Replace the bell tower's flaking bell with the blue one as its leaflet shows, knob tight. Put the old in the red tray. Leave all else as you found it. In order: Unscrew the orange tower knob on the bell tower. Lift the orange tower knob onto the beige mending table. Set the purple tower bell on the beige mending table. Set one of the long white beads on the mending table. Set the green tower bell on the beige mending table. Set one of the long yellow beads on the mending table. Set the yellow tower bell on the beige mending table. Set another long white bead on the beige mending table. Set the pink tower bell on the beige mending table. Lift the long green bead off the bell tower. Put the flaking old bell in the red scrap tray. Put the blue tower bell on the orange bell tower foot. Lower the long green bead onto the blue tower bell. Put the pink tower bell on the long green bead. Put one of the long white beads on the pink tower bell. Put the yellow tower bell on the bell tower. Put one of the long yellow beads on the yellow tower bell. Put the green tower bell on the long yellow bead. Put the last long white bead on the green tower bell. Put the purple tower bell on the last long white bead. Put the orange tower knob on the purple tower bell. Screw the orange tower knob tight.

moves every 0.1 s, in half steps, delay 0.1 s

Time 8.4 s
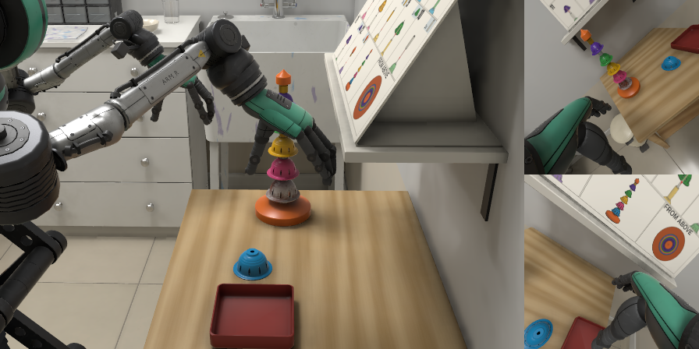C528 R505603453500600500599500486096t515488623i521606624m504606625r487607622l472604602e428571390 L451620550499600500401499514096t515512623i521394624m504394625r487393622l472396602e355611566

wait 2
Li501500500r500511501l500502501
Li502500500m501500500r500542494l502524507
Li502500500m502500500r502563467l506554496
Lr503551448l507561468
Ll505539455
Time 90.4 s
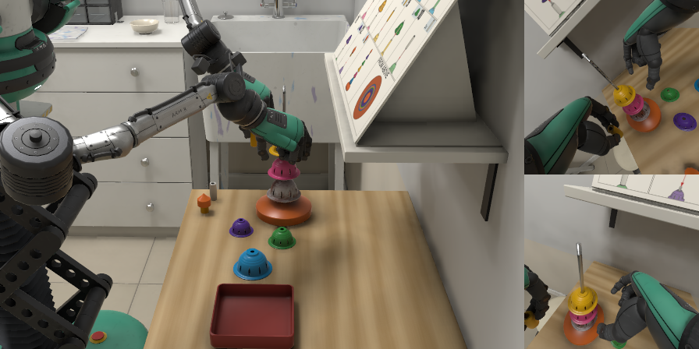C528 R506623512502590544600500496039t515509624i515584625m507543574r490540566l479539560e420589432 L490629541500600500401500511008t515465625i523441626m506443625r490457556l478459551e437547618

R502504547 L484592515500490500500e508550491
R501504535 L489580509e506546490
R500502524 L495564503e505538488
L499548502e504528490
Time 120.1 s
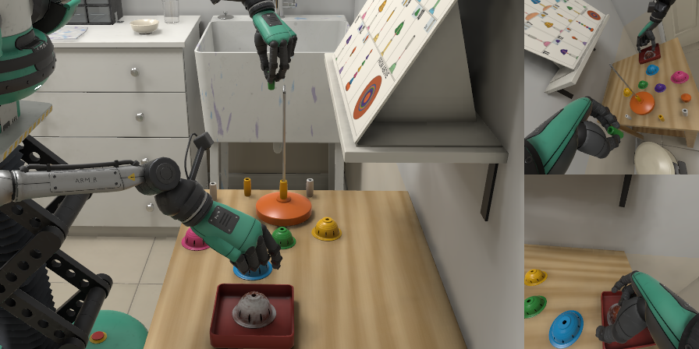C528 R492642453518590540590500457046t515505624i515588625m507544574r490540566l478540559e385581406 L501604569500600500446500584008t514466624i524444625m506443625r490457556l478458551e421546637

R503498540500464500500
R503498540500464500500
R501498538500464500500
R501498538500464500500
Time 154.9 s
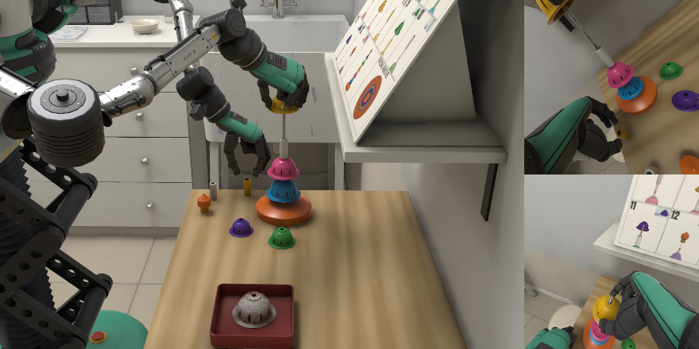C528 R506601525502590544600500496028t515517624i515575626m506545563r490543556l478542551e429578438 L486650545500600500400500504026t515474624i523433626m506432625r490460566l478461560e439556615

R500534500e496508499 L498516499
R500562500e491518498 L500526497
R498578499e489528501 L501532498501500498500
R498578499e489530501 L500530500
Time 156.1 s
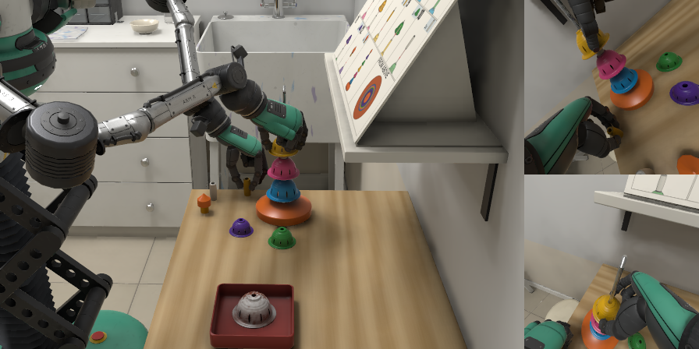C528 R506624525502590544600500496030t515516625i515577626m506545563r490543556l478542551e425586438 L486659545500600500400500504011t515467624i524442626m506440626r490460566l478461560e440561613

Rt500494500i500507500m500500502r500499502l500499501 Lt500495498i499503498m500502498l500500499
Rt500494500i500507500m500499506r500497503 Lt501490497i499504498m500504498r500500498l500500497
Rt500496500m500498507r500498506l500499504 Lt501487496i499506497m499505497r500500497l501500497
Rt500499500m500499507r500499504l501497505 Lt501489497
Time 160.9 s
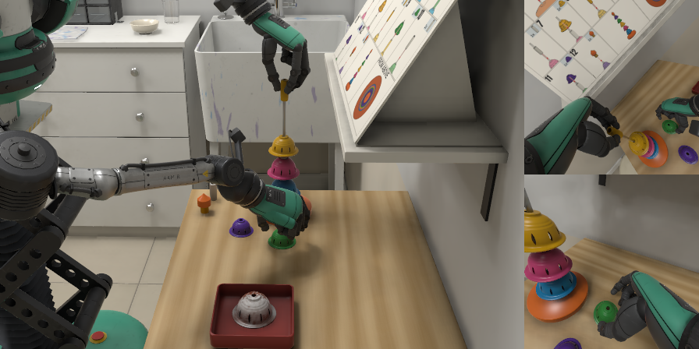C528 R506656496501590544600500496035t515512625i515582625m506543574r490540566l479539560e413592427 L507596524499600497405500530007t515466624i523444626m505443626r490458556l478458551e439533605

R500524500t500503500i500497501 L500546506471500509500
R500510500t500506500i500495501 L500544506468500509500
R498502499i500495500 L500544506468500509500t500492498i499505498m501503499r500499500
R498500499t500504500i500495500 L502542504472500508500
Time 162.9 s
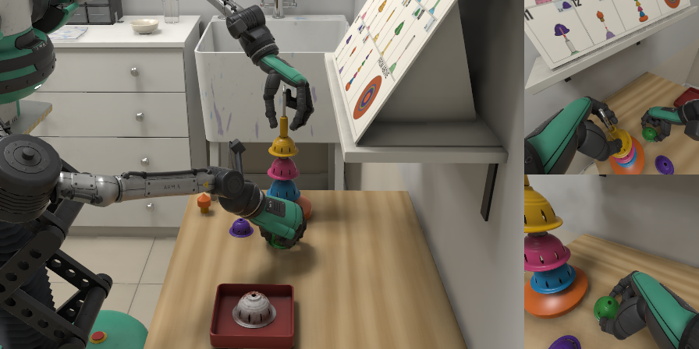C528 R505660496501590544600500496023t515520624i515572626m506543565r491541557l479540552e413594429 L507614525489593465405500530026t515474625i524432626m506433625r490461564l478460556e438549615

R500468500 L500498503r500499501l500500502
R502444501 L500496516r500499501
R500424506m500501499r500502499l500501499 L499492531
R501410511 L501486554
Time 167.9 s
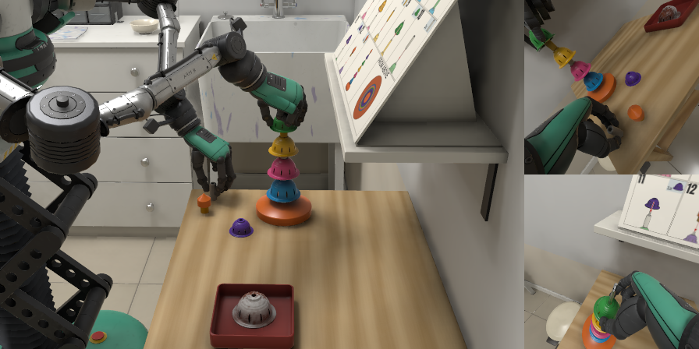C528 R506611525502590543600500496024t515520624i515572626m506545563r490543556l478542551e428580437 L467659541500600500407500538015t515468625i524439626m506438626r490460566l479461560e434567623

R500500500t500499500i500501500 Lt500495500i500507500m500506500
Rt500498500i500502500 Lt500498499i500503499m500501499
Rt500498500i500502500 Lt501493498i499504498m500502499l500500499
Rt500494500i500507500m500499502r500499501l500499501 Lt501488496i498505497m500504497r500500497l500500498
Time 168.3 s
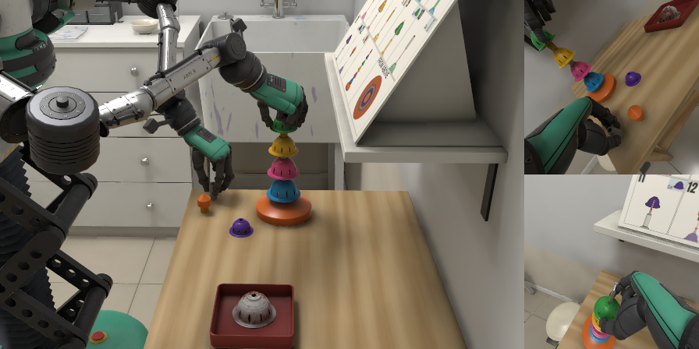C528 R506611525502590543600500496027t515518624i515575626m506545563r490543556l478542551e428580437 L467659541500600500407500538010t515467625i525443626m507441626r490460566l479461560e434567623

Rt500494500i500507500m500499506r500499502 Lt502486495i498507497m499505497l501500497
Rt500496500r500498506l500499504 Lt502487496r500500497
Rm500500506r500499504l501499503 Lr500500497l501499497
R500498497m500500506l501499506 Lm500505498r500500497
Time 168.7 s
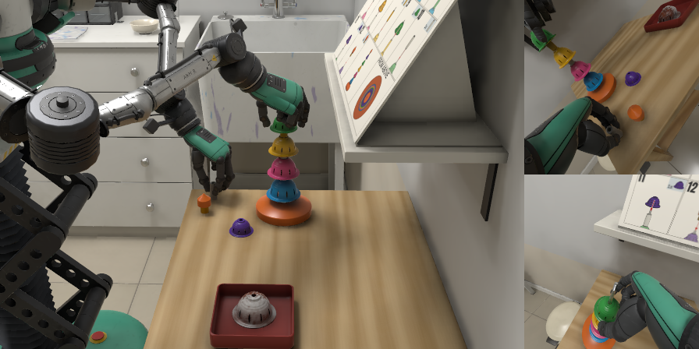C528 R506611525502590543600500496035t515512624i515582626m506544568r490541560l478540553e428580437 L467659541500600500407500538007t515465624i524443626m506442625r490460563l479461557e434567623

R499496483r500498503 Lr500500497l500500498
R498492466m500500503r500498503l500499504 L500496500r500500497l500500498
R496488444r500499503l500500502e477486459 L498484499
R492494430t500502500i500498500m500500501r500501503e470486450 L500466497r500499498l500499498
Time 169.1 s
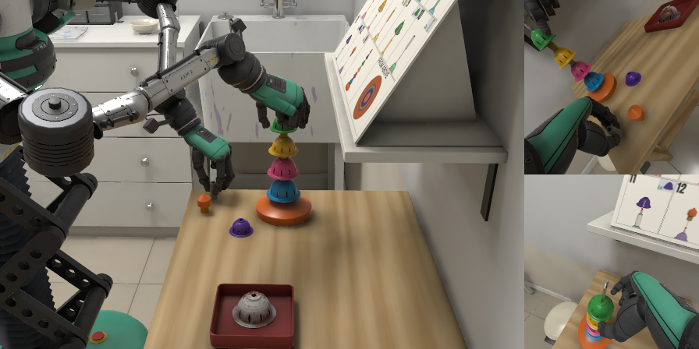C528 R506610520502590543600500496036t515512624i515582626m506544573r490539563l478539558e426580435 L467658541500600500407500538007t515465624i524443626m506442625r491460559l479460554e433567623

R475526441t500504500i501497500e460502452 L503442497
R456564459t500509499i501492499m500500498r500501499l501500499 L510422498
R446584480t500502500i500498500m500499500r500500501l501500500 L522410493r499499499l500499499
R444594491t500498500i500501500m500500501 L535408488500498500500e503450497
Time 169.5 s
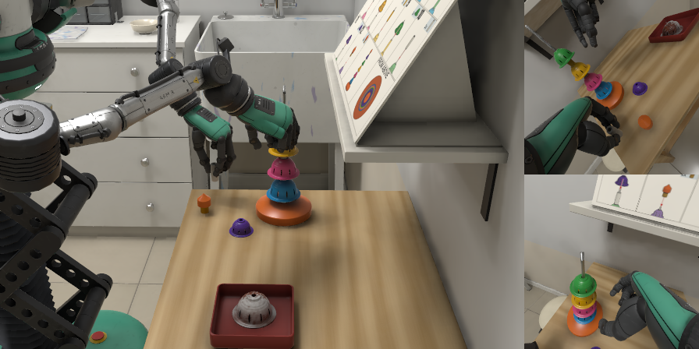C528 R499619508502590543600500496027t515518624i516576625m506544573r490540565l479539559e418580425 L469644540500600500407500538007t515465624i524443626m506442625r491459558l479460552e433560626

R446594495 L543406484500496500500e507446485
R449592495i500502500l500500501 L545406481502496501500r500499499l500499499e506448487
R456588496 L545408481502496501500e505454485
R469578497 L545406481500496500500e504458483
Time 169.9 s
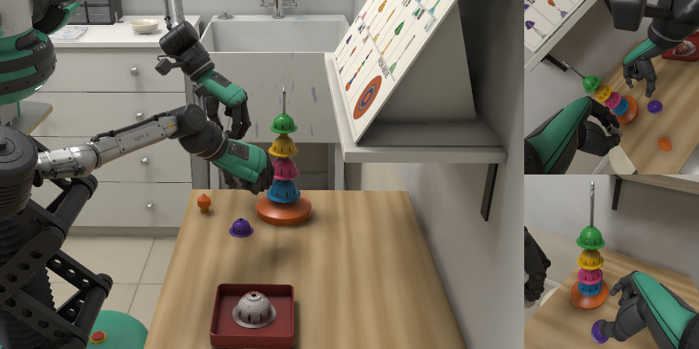C528 R488639507502590544600500496032t515514624i515579626m506544575r490540566l479539560e409587421 L478624536500600500407500535007t515465624i524443626m506442625r490458557l478458551e434549624

R481564497 L545408481e504456480
R493544499 L545408481500498500500
R500522500 L545406481500496500500
L545408481500496500500
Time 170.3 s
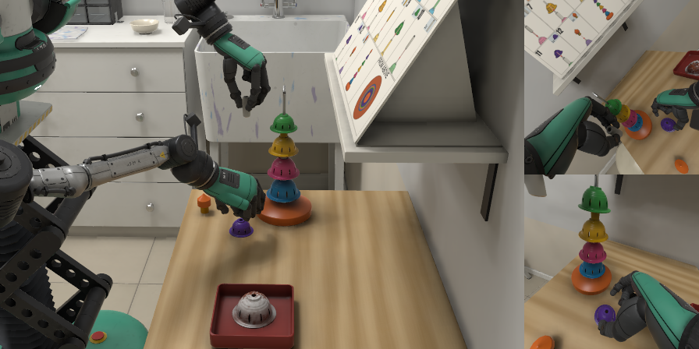C528 R485652506502590544600500496032t515514624i515579626m506544575r490540566l479539560e405592421 L489604532500600500406500533007t515465624i524443626m506442625r490458556l478458551e434540620

L545408481500496500500
L545412481500496500500e506468466
L551434481e510474458
L552462479
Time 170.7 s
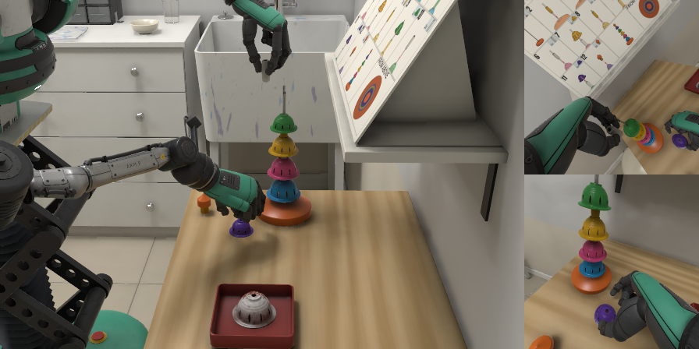C528 R485652507502590544600500496032t515514624i515579626m506544575r490540566l479539560e405593421 L499584528500600500405500531007t515465624i524443626m506442625r490458556l478458551e436533613

L540492484
L523512491
L510514498500498497500
hold
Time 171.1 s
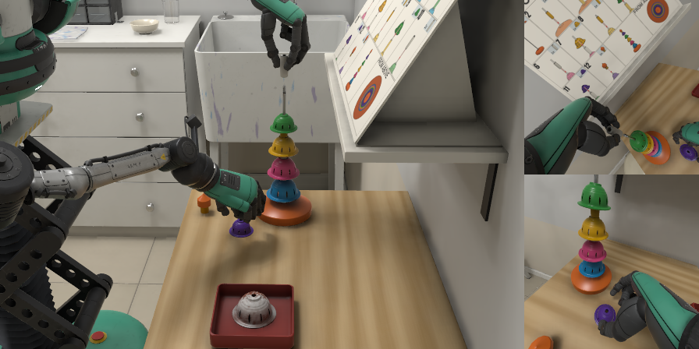C528 R485652507502590544600500496032t515514624i515579626m506544575r490540566l479539560e405593421 L507584525499600500405499530007t515465624i524443626m506442625r490458556l478458551e439533606

L497500500498500499500
hold
L500502500
L500508500
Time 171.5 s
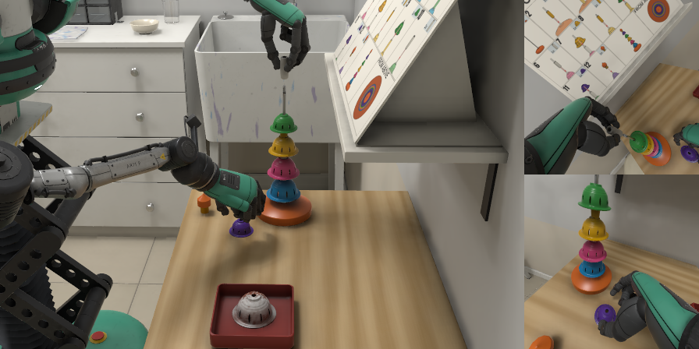C528 R485652507502590544600500496032t515514624i515579626m506544575r490540566l479539560e405593421 L507584525500600500405500530007t515465624i524443626m506442625r490458556l478458551e439534606

L498514499
L498516499
L498512499
L498510499
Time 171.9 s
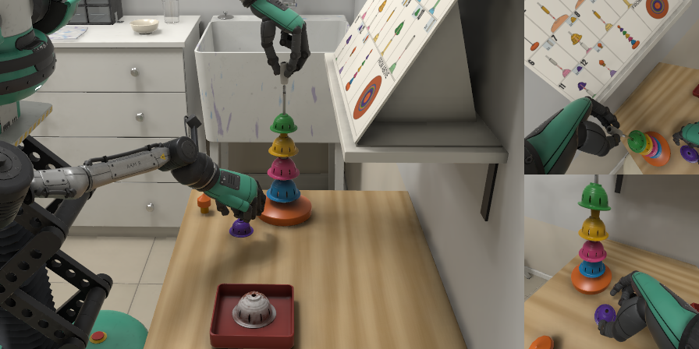C528 R485652507502590544600500496032t515514624i515579626m506544575r490540566l479539560e405593421 L506587525500600500405500530007t515465624i524443626m506442625r490458556l478458551e439535606

L500510500
L500510500
L500506500
L500502500
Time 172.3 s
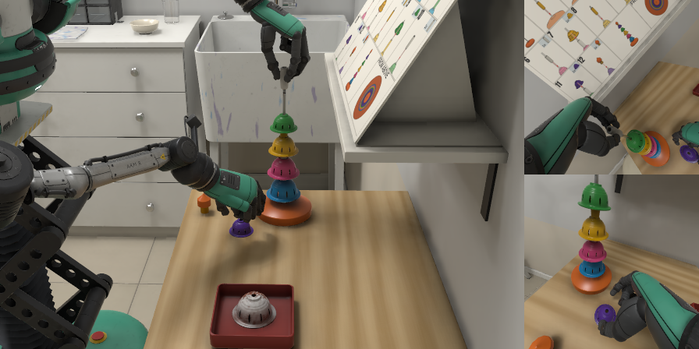C528 R485652507502590544600500496032t515514624i515579626m506544575r490540566l479539560e405593421 L506589525500600500405500530007t515465624i524443626m506442625r490458556l478458551e439536606

hold
hold
L499510502
L499522502
L500538500
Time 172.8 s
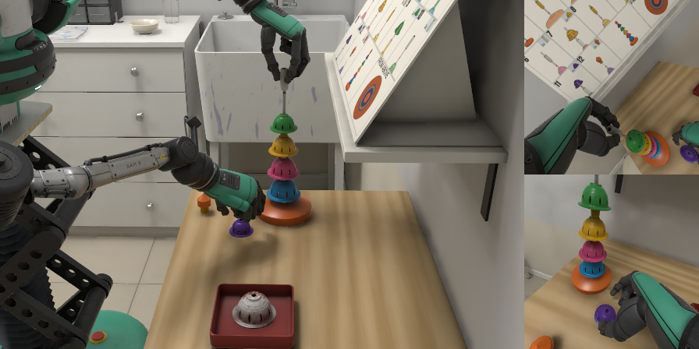C528 R485652507502590544600500496032t515514624i515579626m506544575r490540566l479539560e405593421 L506590525500600500405500530007t515465624i524443626m506442625r490458556l478458551e440536606

L500546500e504512498
L498542499
L498532499t501488496i498508497m500504499r500499499
L497522500
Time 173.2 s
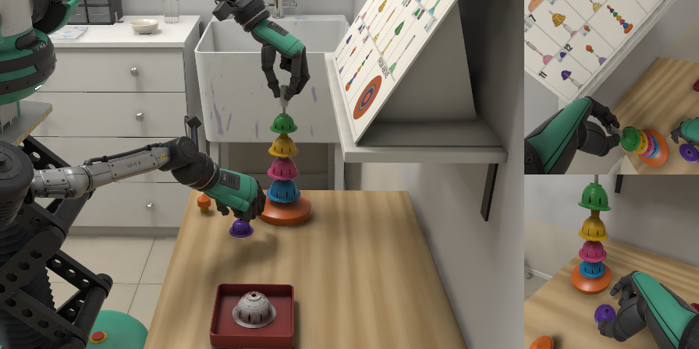C528 R485652507502590544600500496032t515514624i515579626m506544575r490540566l479539560e405593421 L506599525500600500405500530007t515465624i524443626m506442625r490458556l478458551e440539606

L500516500t501491497i499506498m500503499
R500508500 L500508500t501497499i500502499m500502499r500500501
R500518500 Lt501501500i500499500m500500499r500501501
R500528500 Lt501501500i500498500m500499500
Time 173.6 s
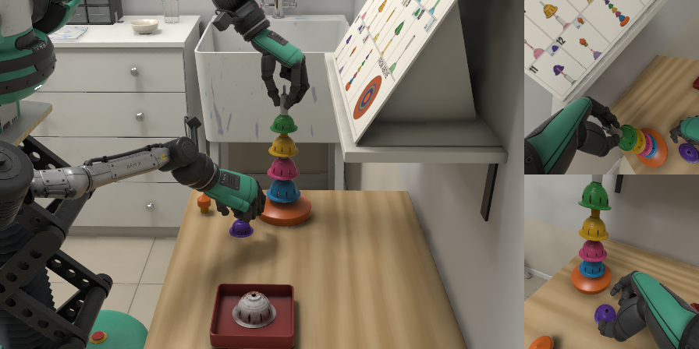C528 R485652507502590544600500496032t515514624i515579626m506544575r490540566l479539560e405593422 L506603525500600500405500530008t514465624i524443626m506441625r490457556l478458551e441541606

R498534499 Lt501502500i500498500m500498500
R498530499 Lt500502500i500497500m500497500
R500522500t500503500i500497500 L500500503t500506500i500493500m500494500r500500501l500501501
R499512502t500505500i500495500 L500496516t500506500i499492500m500492500r500501504
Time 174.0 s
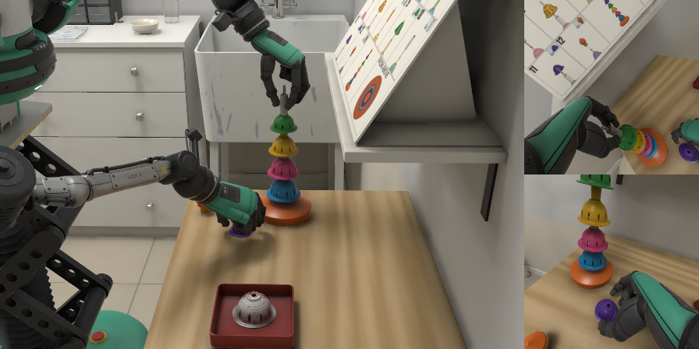C528 R485659506502590544600500496032t515514624i515579626m506544575r490540566l479539560e405596423 L506603525500600500405500530013t514467624i524440626m506439625r490458556l478458551e441541606

Rt500505500i500495500 L501492533t501505500m500495500l501502505
Rt500504500i500495500 L502486555m500498500r500501507l500501503
Rt500504500i500495500 L495488567t501502500i500498500m500499500l501501506e475492553
Ri500494500 L464506556500494500500t500507500i500494500m500494500r500501504
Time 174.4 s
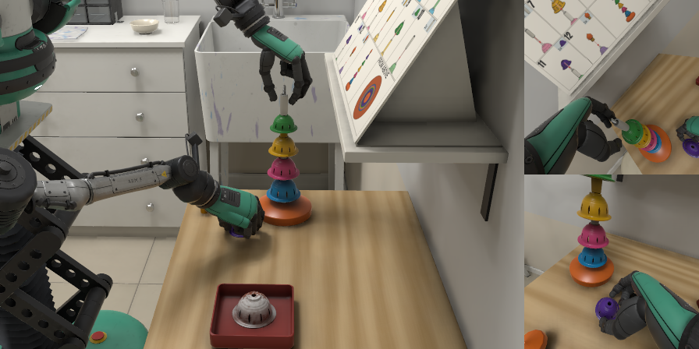C528 R485661507502590544600500496025t515519624i515574626m506544575r490540566l479539560e405596424 L506601532500600500405500530026t515473624i523433626m506432625r490459561l478460555e439541612

Rt500504500i500494500 L433530532500490500500r500500502l501501504
Rt500502500i500497499 L421550506502488501500t500505500
Rt500506499i500494498m500500498r500500498l500500498 L421564487500488503500
Rt500510498i501490497m500500497r500500497 L427572477499488502500e510516488
